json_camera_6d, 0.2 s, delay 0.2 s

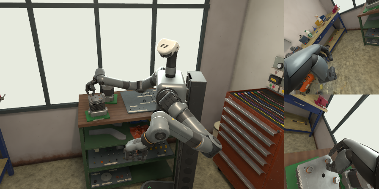R -424 -7 1778, -1 90 44, -84 -25 48, 14, tips 17 25 124, 25 68 125, 6 43 75, -13 40 67. L -32 291 956, -2 90 43, 97 12 -22, 10, tips 18 -28 107, 26 -65 109, 6 -44 75, -13 -40 67. Camera 957, 2 -90 -43
{"right": {"position": [-0.424, -0.007, 1.778], "rotation": [-0.539, 0.362, -0.761, -0.842, -0.246, 0.480], "gripper": 0.014, "thumb": [0.017, 0.025, 0.124], "index": [0.025, 0.068, 0.125], "middle": [0.006, 0.043, 0.075], "ring": [-0.013, 0.040, 0.067]}, "left": {"position": [-0.032, 0.291, 0.956], "rotation": [0.255, -0.412, 0.875, 0.967, 0.125, -0.223], "gripper": 0.010, "thumb": [0.018, -0.028, 0.107], "index": [0.026, -0.065, 0.109], "middle": [0.006, -0.044, 0.075], "ring": [-0.013, -0.040, 0.067]}}

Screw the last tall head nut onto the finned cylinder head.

{"right": {"position": [-0.393, -0.034, 1.780], "rotation": [-0.517, 0.368, -0.773, -0.856, -0.237, 0.459], "gripper": 0.015, "thumb": [0.017, 0.025, 0.124], "index": [0.026, 0.068, 0.125], "middle": [0.006, 0.043, 0.075], "ring": [-0.013, 0.040, 0.066]}, "left": {"position": [-0.032, 0.291, 0.956], "rotation": [0.255, -0.411, 0.875, 0.967, 0.124, -0.223], "gripper": 0.010, "thumb": [0.018, -0.028, 0.108], "index": [0.025, -0.065, 0.109], "middle": [0.006, -0.044, 0.074], "ring": [-0.013, -0.040, 0.067]}}
